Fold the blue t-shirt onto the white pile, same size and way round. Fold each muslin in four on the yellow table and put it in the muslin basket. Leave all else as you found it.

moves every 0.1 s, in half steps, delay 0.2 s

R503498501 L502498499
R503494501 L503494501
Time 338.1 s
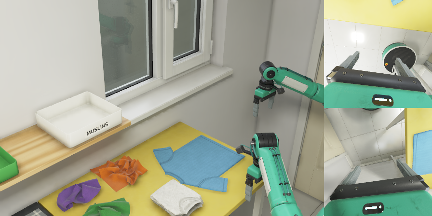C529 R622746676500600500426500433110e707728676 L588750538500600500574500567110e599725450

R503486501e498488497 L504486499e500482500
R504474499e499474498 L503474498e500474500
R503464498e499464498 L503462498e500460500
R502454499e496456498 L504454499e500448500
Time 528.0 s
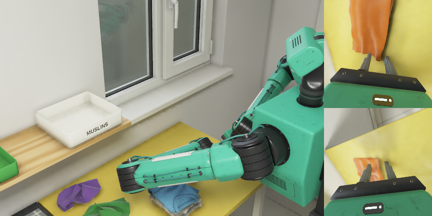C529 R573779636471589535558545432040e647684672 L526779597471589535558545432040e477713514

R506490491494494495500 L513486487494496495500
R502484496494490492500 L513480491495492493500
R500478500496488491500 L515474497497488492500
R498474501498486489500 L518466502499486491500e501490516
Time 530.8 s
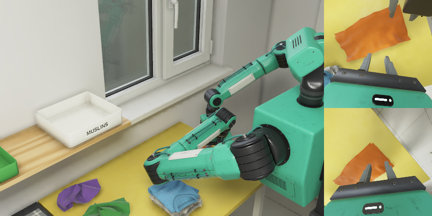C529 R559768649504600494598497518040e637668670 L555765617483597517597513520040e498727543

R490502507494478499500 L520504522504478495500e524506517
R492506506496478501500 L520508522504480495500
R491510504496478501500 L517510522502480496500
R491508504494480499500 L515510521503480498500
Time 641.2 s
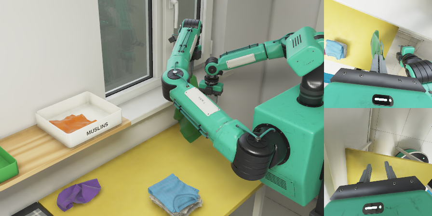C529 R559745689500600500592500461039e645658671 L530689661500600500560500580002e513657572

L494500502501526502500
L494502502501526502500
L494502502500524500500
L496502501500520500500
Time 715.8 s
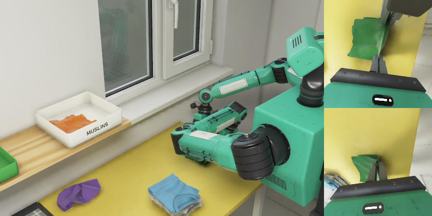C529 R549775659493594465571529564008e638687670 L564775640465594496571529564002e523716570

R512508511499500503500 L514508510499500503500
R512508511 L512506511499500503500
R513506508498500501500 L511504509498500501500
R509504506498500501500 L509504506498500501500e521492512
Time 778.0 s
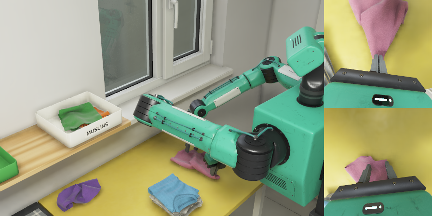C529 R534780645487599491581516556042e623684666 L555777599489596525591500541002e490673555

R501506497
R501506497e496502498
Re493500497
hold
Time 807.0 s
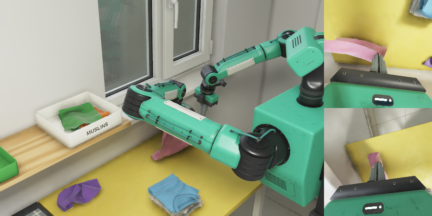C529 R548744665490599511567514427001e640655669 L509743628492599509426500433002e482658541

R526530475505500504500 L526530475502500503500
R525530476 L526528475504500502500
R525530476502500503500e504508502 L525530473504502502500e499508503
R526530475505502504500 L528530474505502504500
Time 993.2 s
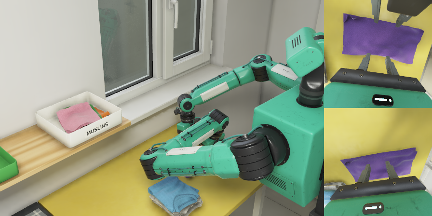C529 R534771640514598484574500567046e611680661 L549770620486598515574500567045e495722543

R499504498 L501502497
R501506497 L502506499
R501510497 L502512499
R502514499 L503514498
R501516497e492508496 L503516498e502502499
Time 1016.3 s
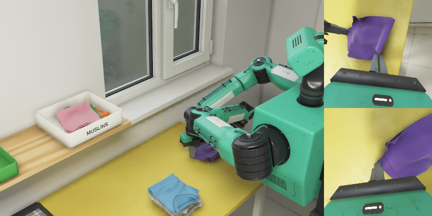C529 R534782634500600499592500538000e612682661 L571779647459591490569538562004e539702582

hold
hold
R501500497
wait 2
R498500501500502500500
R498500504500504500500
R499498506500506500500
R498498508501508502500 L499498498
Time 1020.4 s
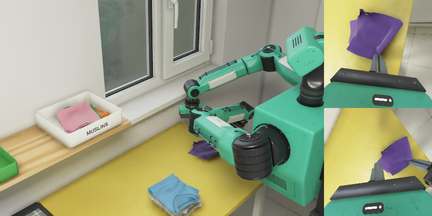C529 R534757656500600500599500515000e620670665 L571779647459591490569538562004e539702582

R527464540
R529466543500498500500e528486510
R532468543500498500500e533484509
R536472546500498500500e536490509
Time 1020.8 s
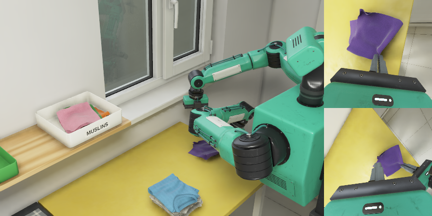C529 R539749664500600500599500517000e627667667 L571779647459591490569538562004e539702582

R538478544500496500500e536498509
R536480546e535496508
R538484544
R538488542502498499500
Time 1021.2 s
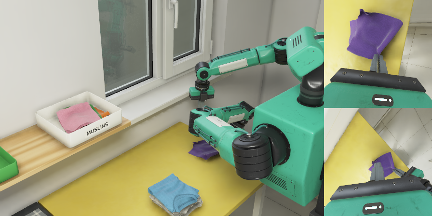C529 R547744675499600500598501519000e636664670 L571779647459591490569538562004e539702582

R535490537
R532492532
R525496526500498500500
R521498520
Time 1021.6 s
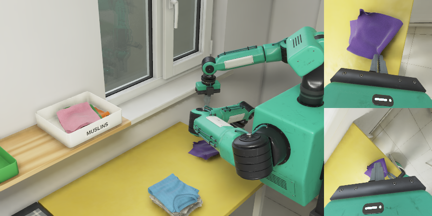C529 R555742684499600500598501520000e644663671 L571779647459591490569538562004e539702582

R512498511
hold
hold
hold
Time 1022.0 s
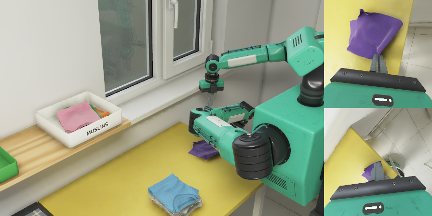C529 R559742688499600500598501521000e648664672 L571779647459591490569538562004e538702582

hold
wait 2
L498490497501500497500
L495482493503498493500
L494478492503498491500
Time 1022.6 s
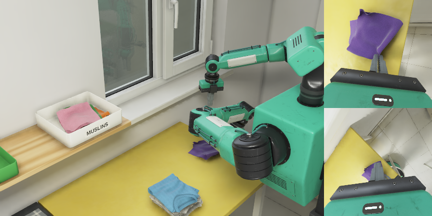C529 R559742688499600500598501521000e648664672 L571779647459591490569538562004e538702582

L493476493502498489500
L493474493501498487500
L492470491501498487500
L492468491500496486500
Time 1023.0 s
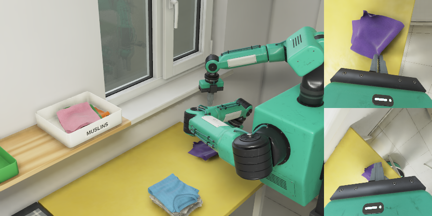C529 R558742688499600500598501521000e648664672 L570775646465593491570532563004e532701580

L492468491501496484500
L490468490503498483500
L492468488500498483500
L493468490496502483500
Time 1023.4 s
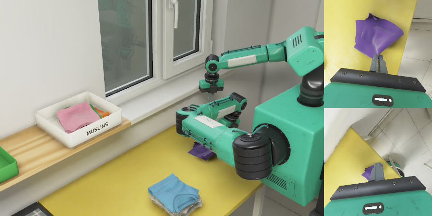C529 R559742688499600500598501521000e648664672 L568768645476597492572524565004e525699577

L493468490494510485500
L492470488493512486500
L491470487493512486500
L491468487493514486500
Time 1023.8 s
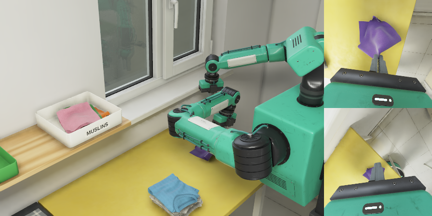C529 R559742688499600500598501521000e648664672 L567761643488599490576516563004e518698574

L491468487491514484500
L494470487491512484500
L494470487491512484500e491490497
L495470489491514487500
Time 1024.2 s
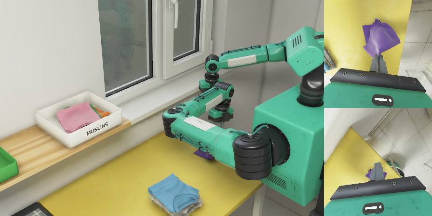C529 R559742688499600500598501521000e648664672 L565755641498599485584510554004e513697572

L496470491491514487500
L498472489491514487500
L496472491489514488500
L497470492487514492500
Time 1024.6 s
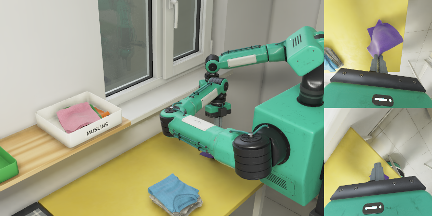C529 R559742688499600500598501521000e648664672 L564748639507597478590503544004e511695571

L498470494485516496500e520474518
Re492496498 L498474494486516497500e518458519
R501496497 L497474492487514499500e517454518
L497474492488514496500e520460518
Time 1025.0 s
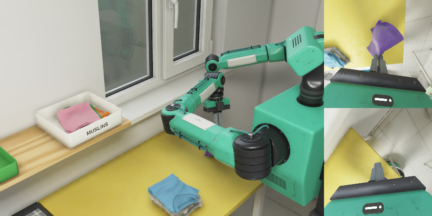C529 R559742688499600500598501521000e648664672 L563742638510594468594501533004e513692573

L498476494488514496500e523464516
L498478494489512498500e523470516
L500478493489512498500e524476517
L499480496489512498500e525480512
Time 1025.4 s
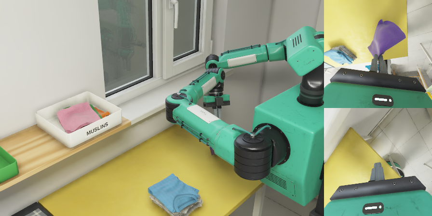C529 R559742688499600500598501521000e648662672 L562737637508590458597501523004e517682576

L499480496491510497500e522480511
L499484496492510498500e522482511
L498488494492510498500e522490511
L501484497494508499500e522488511
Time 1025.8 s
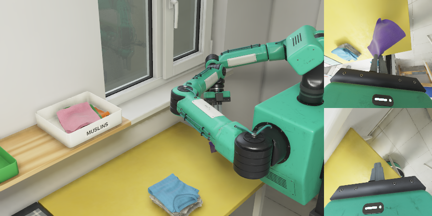C529 R558741689499600500598501521000e648662672 L563733637506587451599501514003e521677579

L501488497494506499500e519490506
L499492496e513496505
Le507500503
hold
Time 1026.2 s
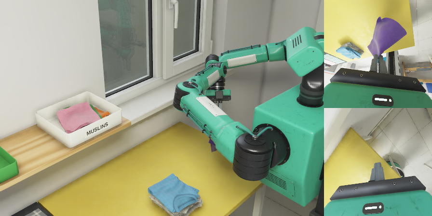C529 R559742688499600500598501521000e648663672 L563731636504584446600500508003e524674580

hold
hold
hold
hold
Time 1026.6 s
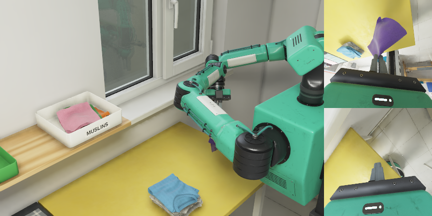C529 R559742688499600500598501521000e648662672 L562731636504584445600500507003e524673581

hold
hold
hold
hold
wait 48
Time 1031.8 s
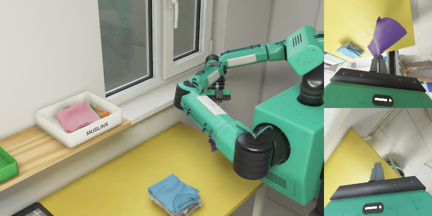C529 R559742688499600500598501521000e648662672 L562731636504584445600500507003e524673581

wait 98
L499500496
L502504492
L505510487
L506514484497500499500
L503514483
L501516484497500499500
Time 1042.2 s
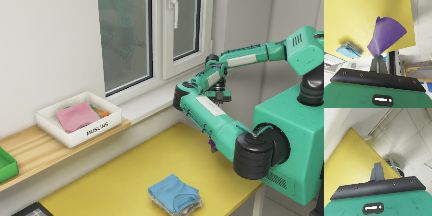C529 R559742688499600500598501521000e648662672 L563732635504584445600500507003e524674580

L498518487497500499500
L495518489
L492518491499500498500
L488520494
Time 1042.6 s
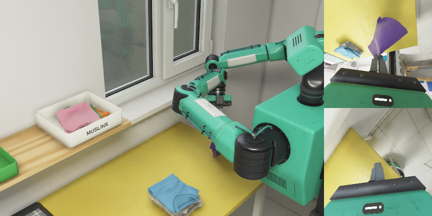C529 R559742688499600500598501521000e648662672 L563737632504582443600500507003e523677580

L487522495501500497500
L482522495e496510498
L479520495501502497500e497510499
L478518493e494508495
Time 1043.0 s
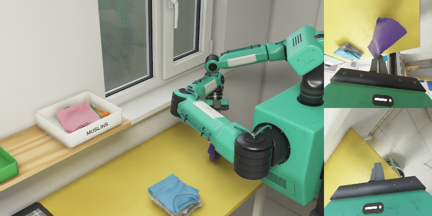C529 R559742688499600500598501521000e648662672 L560742632505582443600499507003e521680579

L475518493503500498500e487508492
L473518492503500498500
L473518492502502496500
L473518492
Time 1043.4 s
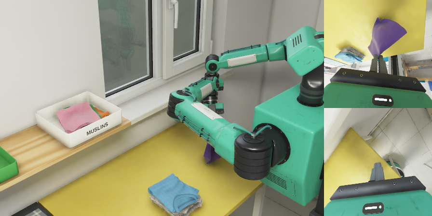C529 R559742688499600500598501521000e648663672 L555746631506582444600497507003e518681577

L474520494502502499500
L474522494503502498500
L474522494
L473522492502500496500
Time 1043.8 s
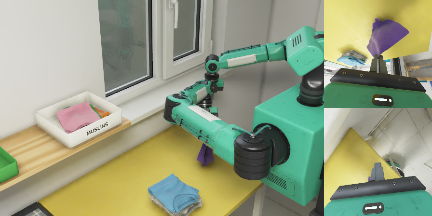C529 R559742688499600500598501521000e648663672 L549751630507583444600495505003e515684575

L475522493
L475524493503502498500
L475524493503502498500
L475524493
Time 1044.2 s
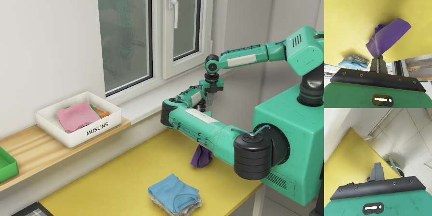C529 R558742688499600500598501521000e648663672 L544756629509583446600492505003e512687573

L475522493502500496500
L474522494502502496500
L474520494503502498500
L475520493503500498500
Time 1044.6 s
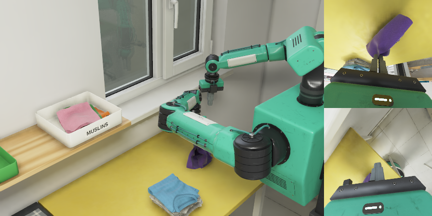C529 R559742688499600500598501521000e648663672 L538762629511584447599490504003e510690571

L473518492502500496500
L473518492e499508498
L474518494503502498500
L477516494503502498500
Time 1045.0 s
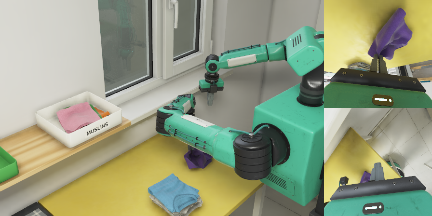C529 R559742688499600500598501521000e648663672 L532767628512585448599488503003e507693569

L475516493502500496500
L475514493
L477514494503502498500
L479516495503502498500
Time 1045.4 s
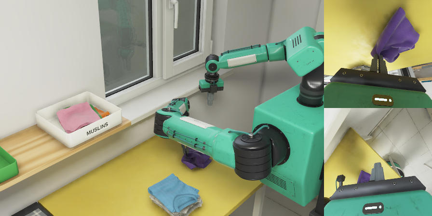C529 R559742688499600500598501521000e648663672 L527771627514585449599485503003e506694567

L481514494503500498500
L481512494503500498500
L481512494503502498500
L484512494
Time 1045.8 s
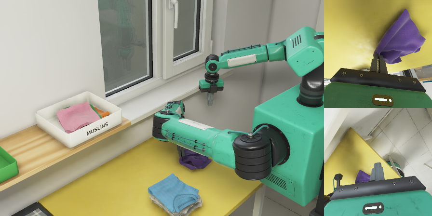C529 R559742688499600500598501521000e648663672 L522775626515586451599484502003e504696565

L484510494502500499500
L487508495503500498500
L487508495
hold
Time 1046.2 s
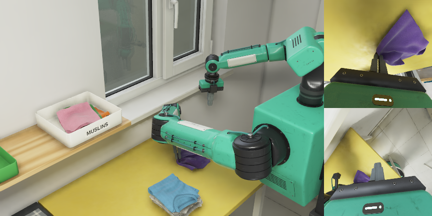C529 R559742688499600500598501521000e648663672 L518777626516586452598482501004e503698564

hold
hold
hold
L503488498500504500500
L506480498498506501500
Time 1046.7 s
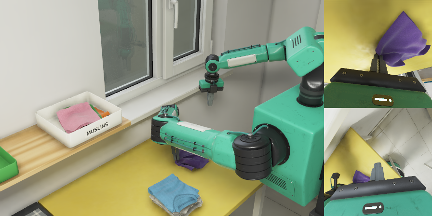C529 R559742688499600500598501521000e648663672 L517778626517587453598482501004e503698563

L509472499497508502500
L511468498495510503500
L512466499495512503500e516480520
L513466498495512503500e516478520
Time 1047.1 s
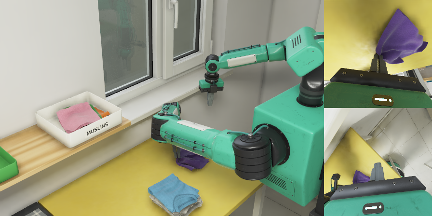C529 R559742688499600500598501521000e648663672 L518775626514586451598482497003e503697564

L516466499493516505500
L514466500493518505500
L516466499493520507500
L516466499493522507500
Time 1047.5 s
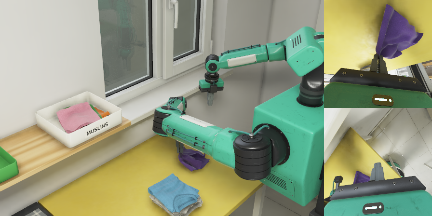C529 R559742688499600500598501521000e648663672 L521768626506584447598485487003e505692567

L517466500493522507500
L517470500493522507500
L514472500493522507500
L514474500493522505500e526484521
